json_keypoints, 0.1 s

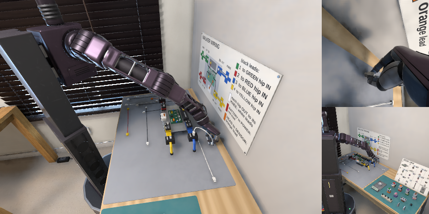R 329 -602 20, -40 -19 -90, 34 -94 5, 0, tips 12 30 104, 14 46 105, 5 37 57, -8 34 52, -17 33 47. Base. Camera -194 -746 646, 59 54 -60, 63 -77 -8
{"arm": {"points": [377.4, -578.8, 127.1, 325.9, -592.6, 19.2, 332.7, -611.4, 20.2], "thumb": [11.6, 30.1, 103.8], "index": [14.1, 45.8, 105.2], "middle": [5.1, 36.7, 57.4], "ring": [-8.1, 34.0, 51.6], "little": [-17.3, 33.0, 46.8]}, "base": [0.0, 0.0, 0.000]}

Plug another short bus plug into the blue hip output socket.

{"arm": {"thumb": [15.3, 50.2, 95.9], "index": [17.1, 27.2, 96.9], "middle": [5.1, 36.7, 55.2], "ring": [-8.1, 34.0, 50.3], "little": [-17.4, 33.0, 45.3]}}
